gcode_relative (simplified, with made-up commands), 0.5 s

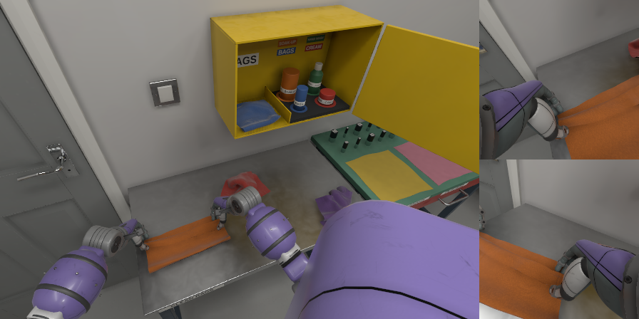R 644 -115 28, -12 28 -95, 99 0 -12, 30, tips 15 24 124, 21 69 125, 4 70 125, -13 70 122. L 662 132 29, -12 -28 -95, -99 0 12, 30, tips 15 -24 124, 21 -69 125, 4 -69 126, -12 -70 121. Base. Camera 169 12 824, 65 -28 -70, -38 -93 2

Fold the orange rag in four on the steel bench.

T1 G91 G1 X2.3 Y-16.1 Z19.3 A-0.1 B-3.5 C-0.4 S30.3
T2 G91 G1 X0.1 Y13.9 Z20.1 A0.4 B-3.7 C-0.3 S30.3
